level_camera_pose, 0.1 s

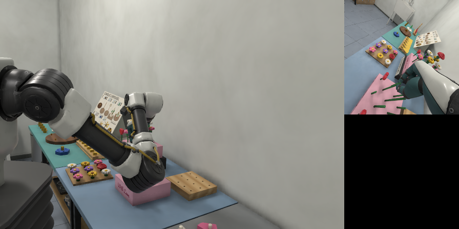R -135 389 1119, 0 100 0, -56 0 83, 0, tips 15 37 124, 16 55 125, 6 44 69, -10 41 61, -21 40 55. Base. Camera 587, 1 22 98, 100 -5 0
R466597530500600500444500583000t500500500i500500500m500500500r500500500l500500500 B500500500

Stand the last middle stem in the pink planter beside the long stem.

R466598530500600500444500583001t501503499i500498499l501500500
